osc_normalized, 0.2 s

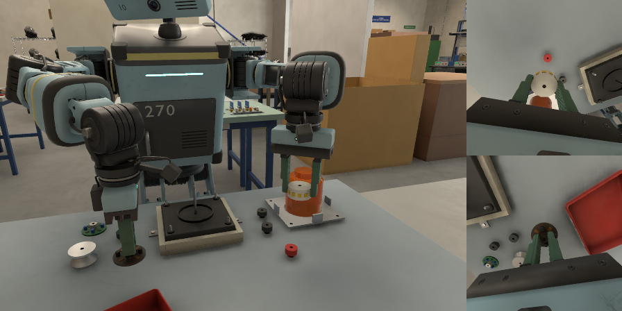R 627 -147 89, -1 0 -100, 100 -1 -1, 16. L 615 185 146, 1 0 -100, -65 -76 0, 46. Base. Camera 1128 -97 404, -91 26 -31, 28 96 -1

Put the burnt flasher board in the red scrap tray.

[0.067, -0.057, -0.042, 0.000, 0.000, 0.000, 1.00, 0.000, 0.000, 0.000, 0.000, 0.000, 0.000, 0.35, 0.000, 0.000, 0.000]
